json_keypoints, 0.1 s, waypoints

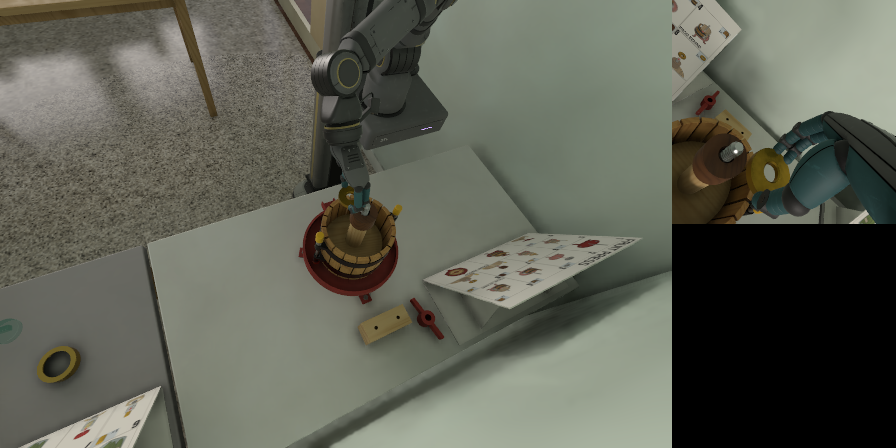R 429 -311 337, 2 -1 -100, 100 -5 2, 40, tips 13 8 104, 20 62 105, 5 61 104. Base. Camera 693 -522 832, -39 28 -88, 40 91 11
{"arm": {"points": [426.5, -309.3, 457.4, 399.2, -309.0, 336.7, 459.5, -312.3, 338.2], "thumb": [12.9, 8.2, 104.4], "index": [20.3, 61.6, 105.5], "middle": [4.8, 61.0, 104.5]}, "base": [0.0, 0.0, 0.000]}

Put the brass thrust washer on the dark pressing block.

{"arm": {"points": [436.9, -279.8, 464.5, 416.5, -278.9, 344.0, 462.7, -282.1, 345.1], "thumb": [13.5, 23.6, 103.5], "index": [19.1, 52.5, 103.5], "middle": [5.5, 56.1, 102.8]}, "base": [-0.1, 0.7, 0.000]}
